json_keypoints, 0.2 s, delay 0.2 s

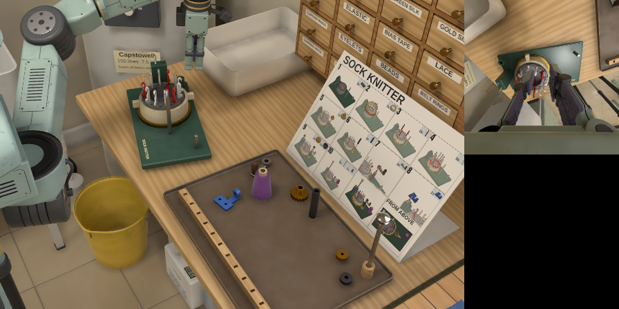R 690 303 214, -8 4 -100, -38 -92 0, 28. Base. Camera 195 -811 1016, 35 64 -68, 88 -47 2
{"arm": {"points": [699.4, 298.8, 333.6, 699.6, 325.3, 214.1, 681.1, 281.0, 213.9]}, "base": [0.0, 0.0, 0.000]}

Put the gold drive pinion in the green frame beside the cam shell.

{"arm": {"points": [721.3, 199.8, 310.9, 737.8, 230.9, 192.8, 687.2, 207.0, 192.7]}}
